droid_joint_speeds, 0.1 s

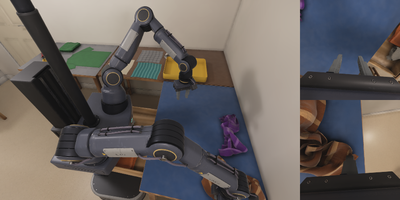R joints -5 73 -26 57 6 51 0, 627 -237 813, 0 0 -100, -12 -99 0, 0. L joints 27 36 39 103 -48 61 -33, 461 220 981, 0 -1 -100, -93 -37 0, 43. Torso joints 575. Base. Camera 382 -400 1589, -13 68 -72, 99 14 -5

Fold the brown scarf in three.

[0.01, 0.02, 0.00, -0.01, 0.00, -0.01, 0.00, 0.99, 0.00, 0.00, 0.00, 0.00, 0.00, 0.00, 0.00, 0.61, 0.000, 0.000, 0.000, 0.00]
